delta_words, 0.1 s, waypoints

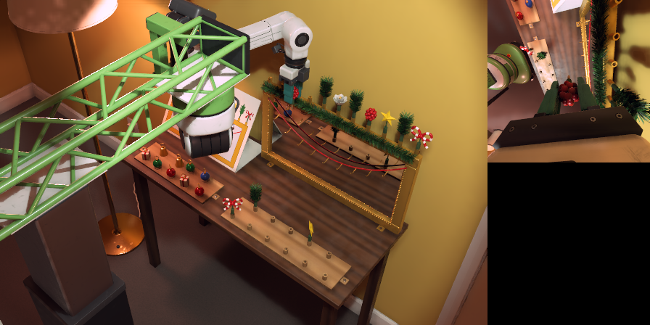R 156 1095 1476, 0 100 -1, 66 1 75, 34. Base. Camera 1545, 0 69 73, 100 0 0

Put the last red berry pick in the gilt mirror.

R right 49 up 25 away 61 tipaway 1 close 7 B500500500
